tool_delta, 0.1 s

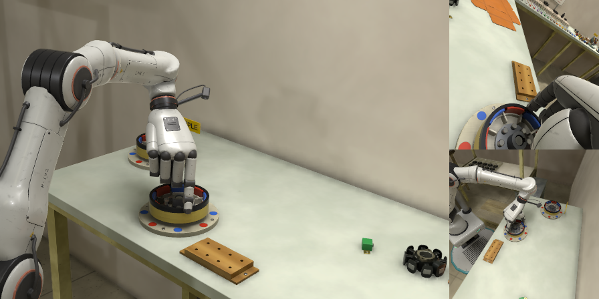R -80 628 1285, 0 100 -2, 30 -1 -95, 93, tips 20 -10 176, 21 144 178, 9 64 88, -14 61 79, -31 59 72. Base. Camera 1544, 1 37 93, 100 -4 0

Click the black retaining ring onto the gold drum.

R499498500501500500486t500499500i500501500m500500499r500501500l500501500 B500500500
